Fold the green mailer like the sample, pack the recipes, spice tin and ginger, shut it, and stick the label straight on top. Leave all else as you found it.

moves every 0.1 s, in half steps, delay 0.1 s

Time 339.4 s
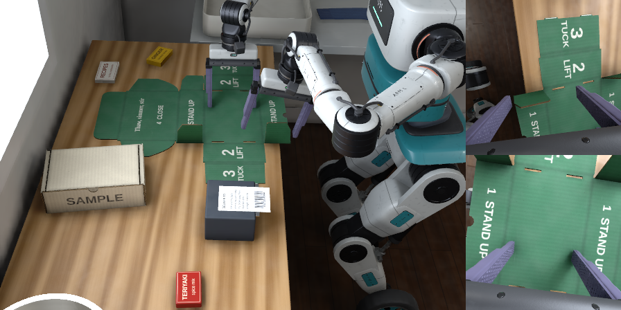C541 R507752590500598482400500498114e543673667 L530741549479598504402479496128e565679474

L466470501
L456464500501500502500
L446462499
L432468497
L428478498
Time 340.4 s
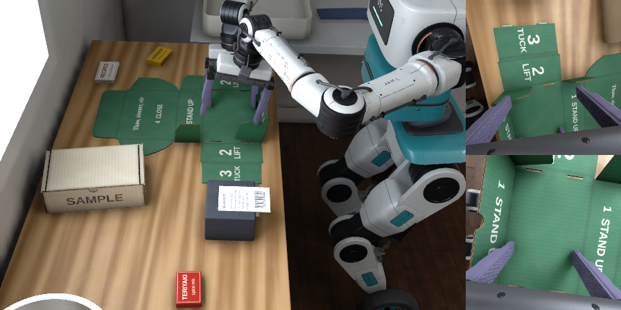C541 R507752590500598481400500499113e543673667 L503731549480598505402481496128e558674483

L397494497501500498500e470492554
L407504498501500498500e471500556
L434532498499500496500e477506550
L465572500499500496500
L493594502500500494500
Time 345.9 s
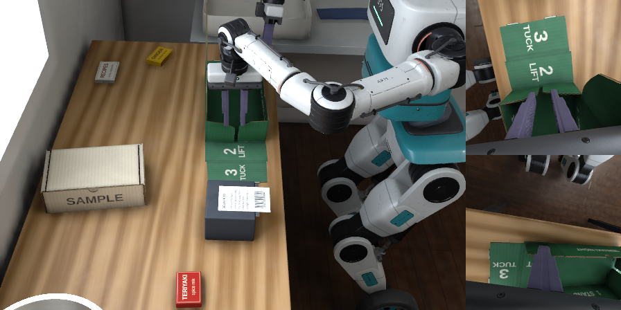C541 R529736624489596473506473404000e571669708 L509736551503600506400503497030e554677489

R432562491
R434560475 L504528501
R444558457
R455554441
R486528413
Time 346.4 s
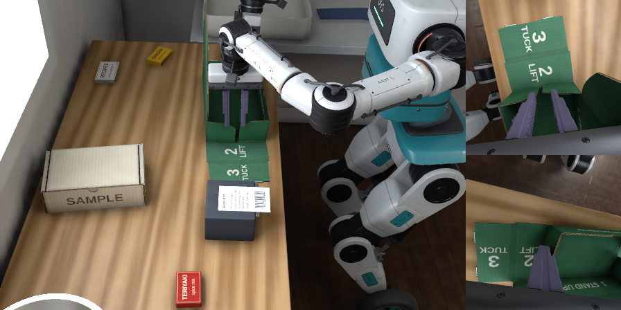C541 R514742615492596474505475403000e560671698 L509736550503600505400503497028e554677489

R517500413
R541502431
R541504452e486494477
R479502477496502501500e490498485
R413502504491502502500e495506490
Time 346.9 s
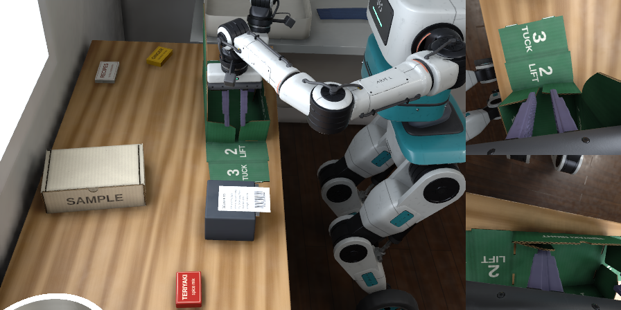C541 R520743597492597475505476403000e550672685 L509736550504600506400504497029e554677490

R403502547485500500500
R425502585482500499500
R440502607479500500500
R444504613478500498500
R444506615478498496500
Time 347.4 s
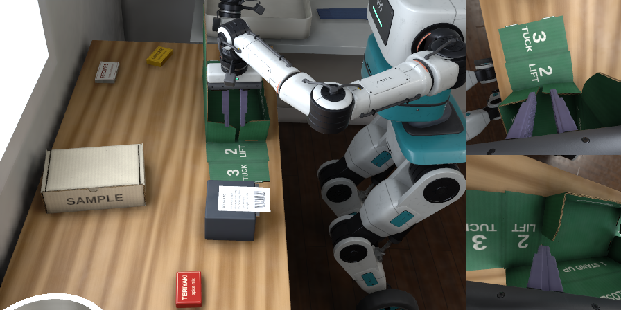C541 R499743616492592461504461408000e556676693 L509736550504600506400504497029e554677490

R440506606479498494500
R431506559484498497500
R425506507490498499500
R449506467492500500500
R485506450494502500500
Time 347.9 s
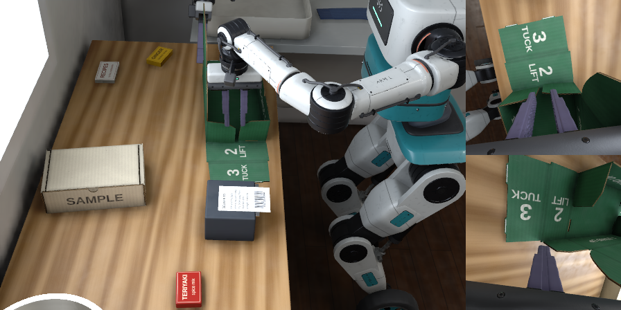C541 R482744631496584446504446416000e556682693 L509736550504600506400504497029e554677490

R527504458496504505500
R556500471499506510500e547490561
R570498473504510516500
R572496459508512517500
R560496438511510518500
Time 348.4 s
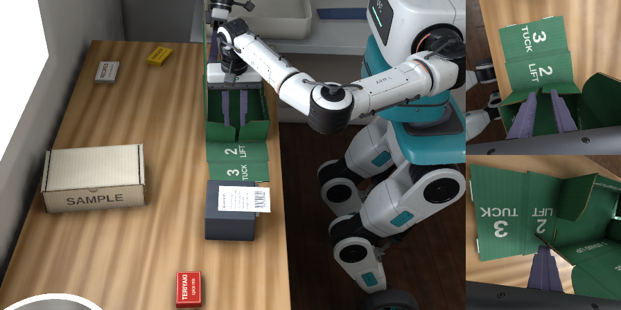C541 R493744621484583447503446416000e562681700 L509736550504600506400504497029e554677490

R539498422514506515500
R511502414516504511500
R487506409517504507500
R461506426513502504500
R457502448511500499500
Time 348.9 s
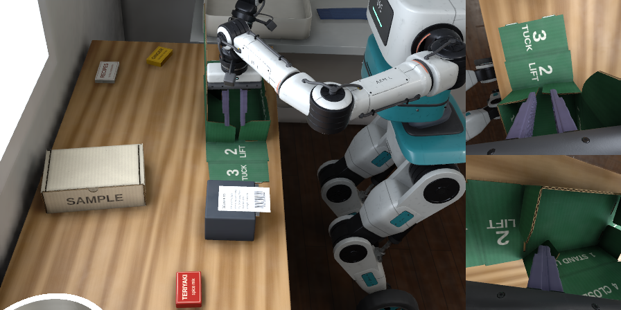C541 R498743601471587460504460409000e557677694 L509736551504600506400504497028e554677490

R512486479514496489500
R571464506516492480510
R567442540519492478509
R536434571521494479540
R511456597521494479540e515464521
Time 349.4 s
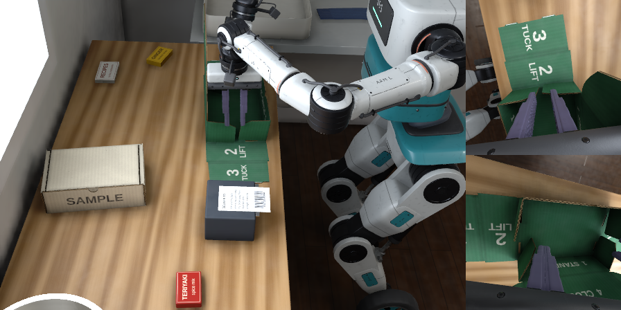C541 R505734602484595473504473404009e551670686 L509736551504600506400504497028e554677490

R499490616519496478540e522480531
R495530617517498486540
R494560613516500496537
R493574608515500500500
R494572598513500500500
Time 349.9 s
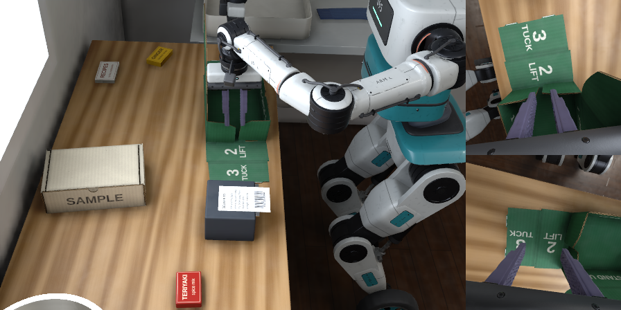C541 R506738632495599488504488401069e557667695 L509736551504600506400504497028e554677490

R495546561
R496516520
R498502501
R498502499
hold
hold
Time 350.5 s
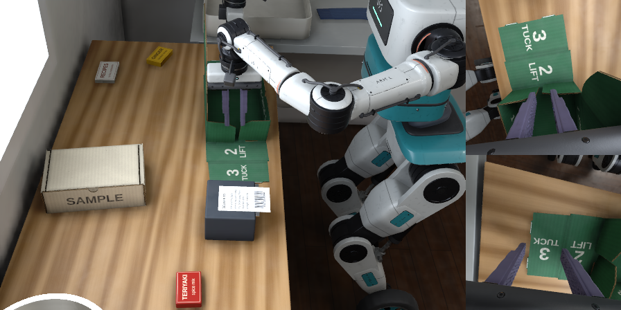C541 R505746643495600492504493400069e562671700 L509736551504600506400504497028e554677490

R496502499
R496504499
R496504499
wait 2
R496520501502498501500 L504530499499500498500
R495536503502496501500 L504530499499500502497
R496534501 L504530499499500504500
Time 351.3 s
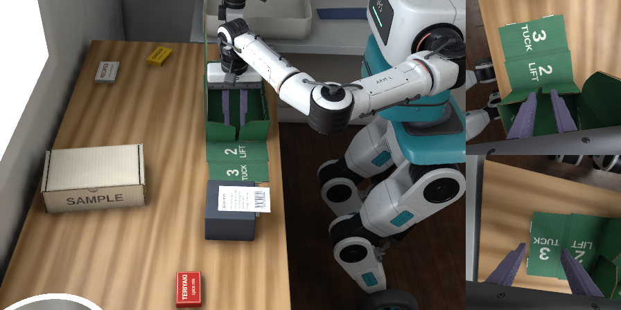C541 R505747643495600493504493400069e561672700 L509736551503600506400503497028e554677489

R497522497 L504530499498500506500
R498510493 L502530499498500506500
R498504491 L504530499499500504500
R500504485 L504530499
R499504481
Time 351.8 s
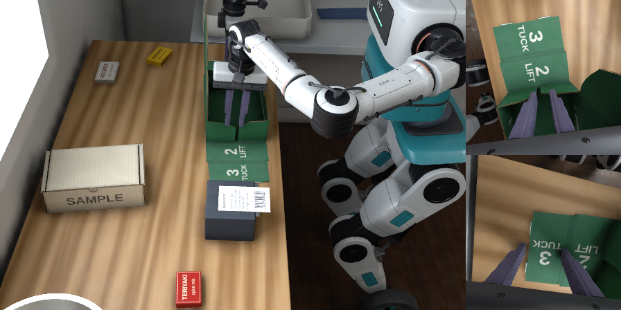C541 R505752642494600494506494400070e560673699 L508736551493600505400493497024e556677486

R500504479
R500502479
R500496479
R500486479
R498476479496498499500e495486496
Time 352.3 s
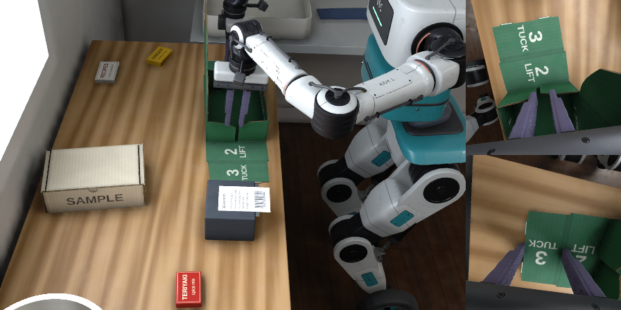C541 R505752640495600496505496400073e559673697 L508737551492600505400492497024e556677486

R498470477498498499507e494480492
R498466472502498501500
R499464466506500500500
R499468460512500501500
R500476456515498500500
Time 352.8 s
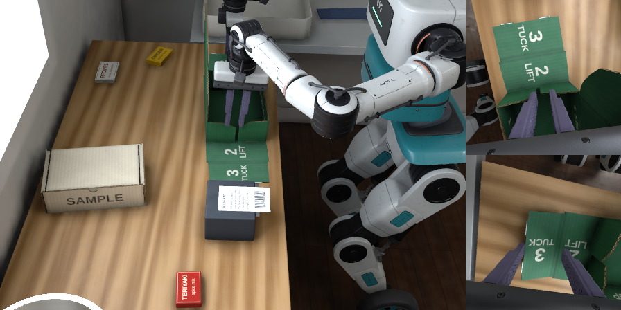C541 R505744638495600502505502400073e556668694 L508737551492600505400492497024e556677486

R499484454513498500500
R499490462504500501490
R496494507473500500500
R495500555441500495500
R494522577431500494488
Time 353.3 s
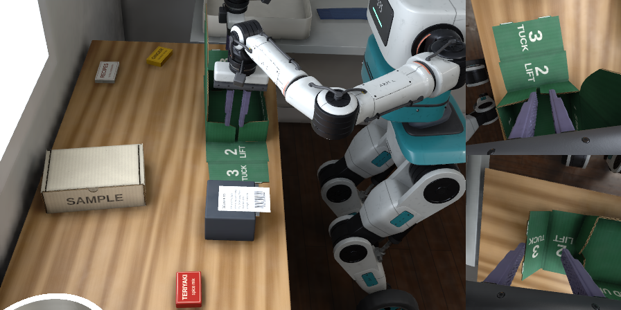C541 R505737632494600507506507400070e553665688 L508737551492600506400492497024e556677486

R494540565437500496487
R496548534446500499500
R496544505454500499500
R499526475469500499500
R498506456482500499500
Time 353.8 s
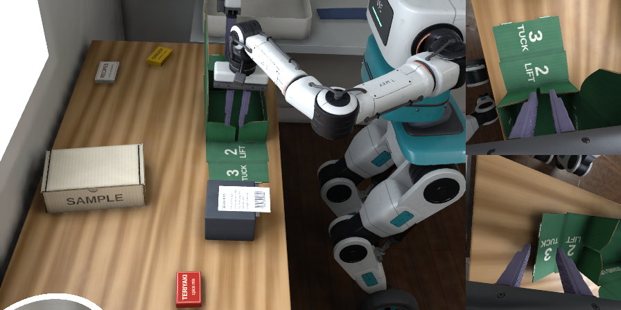C541 R505746645497588453505453412050e573678710 L508737551492600505400492497024e556677486

R501484454
R501470461498500499500e491482495
R502466459e486480492
R500476458
R499512462
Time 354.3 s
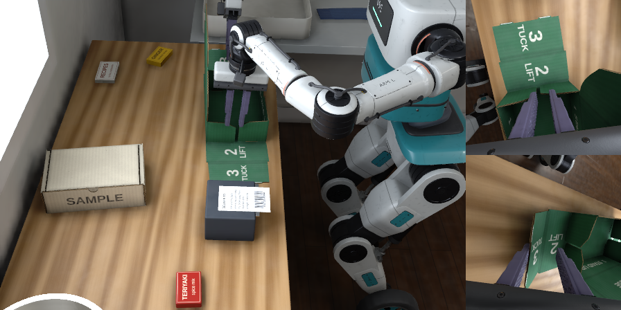C541 R505742634497584445505446416051e571678708 L508737551492600505400492497024e556677486

R499546466
R500542473
R498514479
R499480483
R499452481
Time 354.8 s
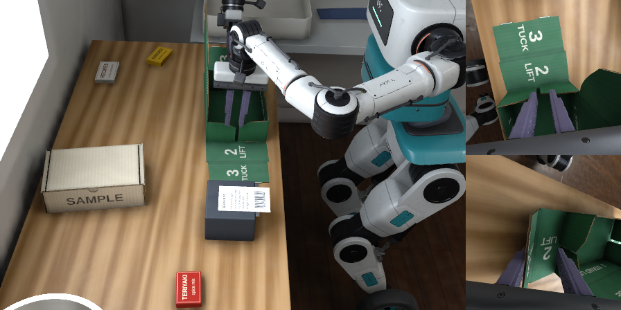C541 R506747626498584445505446416051e568680705 L508737551492600505400492497024e556677486

R500438465
R501440461
R497464510
R494486569498500499489 L506530502
R492486600
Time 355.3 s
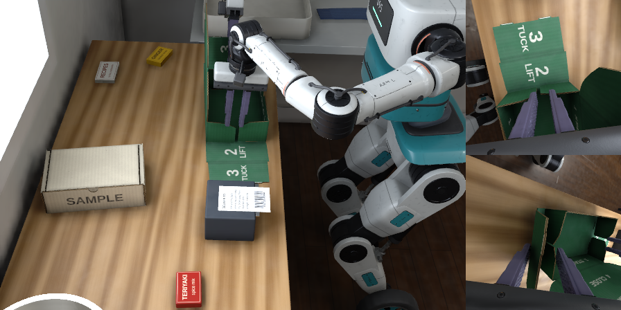C541 R506734622498584446505446416050e566676705 L508737550492600505400492497024e556677486

R491478602501500498463e534488527
R492486606511500499500e525480520
R493500604518500501500
R494504565515500500500
R496502522 L506530500500502494500
